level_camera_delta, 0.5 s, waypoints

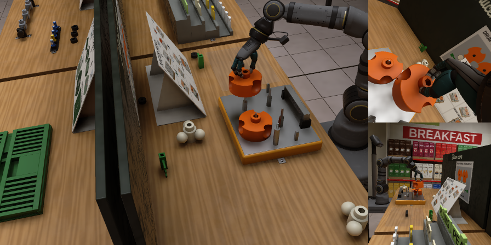R 149 734 1043, -1 100 0, -90 0 -43, 25, tips 13 20 104, 18 57 105, 3 59 105. Base. Camera 949, -5 67 74, 100 8 0

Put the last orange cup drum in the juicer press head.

R505509504500499499485t502518495i499488496m501495498 B500500500
